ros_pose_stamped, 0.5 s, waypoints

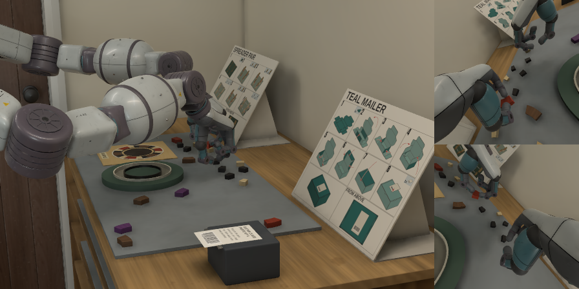R 809 47 953, 1 1 -100, 81 59 1, 5, tips 24 40 133, 27 76 135, 9 54 93. L 811 259 947, 0 1 -100, -82 58 1, 6, tips 24 -38 133, 27 -74 136, 8 -54 85. Base. Camera 610 -1756 1506, 11 96 -27, 99 -12 -2
right_pose: {position: {x: 0.8090, y: 0.0473, z: 0.9534}, orientation: {x: 0.455, y: 0.890, z: 0.006, w: 0.003}}
right_gripper: {position: 0.0045}
right_thumb: {thumb_x: 0.0241, thumb_y: 0.0403, thumb_z: 0.1330}
right_index: {index_x: 0.0265, index_y: 0.0760, index_z: 0.1355}
right_middle: {middle_x: 0.0090, middle_y: 0.0545, middle_z: 0.0927}
left_pose: {position: {x: 0.8110, y: 0.2595, z: 0.9467}, orientation: {x: -0.460, y: 0.888, z: 0.006, w: 0.003}}
left_gripper: {position: 0.0059}
left_thumb: {thumb_x: 0.0241, thumb_y: -0.0375, thumb_z: 0.1334}
left_index: {index_x: 0.0271, index_y: -0.0741, index_z: 0.1357}
left_middle: {middle_x: 0.0085, middle_y: -0.0536, middle_z: 0.0847}
base: {forward: 0.0000, left: 0.0000, turn_left: 0.000}

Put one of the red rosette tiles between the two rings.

right_pose: {position: {x: 0.8859, y: 0.0093, z: 0.9366}, orientation: {x: 0.289, y: 0.957, z: 0.003, w: 0.003}}
right_gripper: {position: 0.0038}
right_thumb: {thumb_x: 0.0242, thumb_y: 0.0404, thumb_z: 0.1330}
right_index: {index_x: 0.0265, index_y: 0.0754, index_z: 0.1354}
right_middle: {middle_x: 0.0090, middle_y: 0.0543, middle_z: 0.0925}
left_pose: {position: {x: 0.6825, y: 0.2082, z: 0.9610}, orientation: {x: -0.395, y: 0.918, z: 0.034, w: -0.014}}
left_gripper: {position: 0.0000}
left_thumb: {thumb_x: 0.0244, thumb_y: -0.0406, thumb_z: 0.1316}
left_index: {index_x: 0.0276, index_y: -0.0704, index_z: 0.1338}
left_middle: {middle_x: 0.0085, middle_y: -0.0540, middle_z: 0.0818}
base: {forward: -0.0004, left: 0.0001, turn_left: 0.000}
